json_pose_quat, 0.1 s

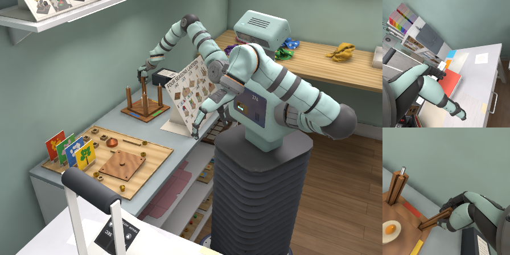R 165 -781 142, 3 -1 -100, 32 -95 2, 12, tips 12 26 104, 21 51 106, 5 52 105. L 470 259 512, 0 0 -100, -100 0 0, 81, tips 13 10 103, 18 -89 104, 3 -90 105. Base. Camera 950 887 1036, -46 -69 -55, -83 55 0
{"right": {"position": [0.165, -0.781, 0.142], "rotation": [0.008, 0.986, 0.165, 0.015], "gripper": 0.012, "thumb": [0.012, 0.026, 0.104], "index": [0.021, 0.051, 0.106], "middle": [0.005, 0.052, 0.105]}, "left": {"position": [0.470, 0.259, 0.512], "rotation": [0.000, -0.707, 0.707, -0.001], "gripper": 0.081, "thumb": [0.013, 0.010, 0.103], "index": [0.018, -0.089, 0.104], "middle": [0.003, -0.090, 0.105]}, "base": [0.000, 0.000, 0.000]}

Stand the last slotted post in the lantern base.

{"right": {"position": [0.166, -0.781, 0.138], "gripper": 0.000, "thumb": [0.015, 0.045, 0.098], "index": [0.018, 0.039, 0.102], "middle": [0.004, 0.044, 0.101]}, "left": {"position": [0.471, 0.259, 0.512]}}
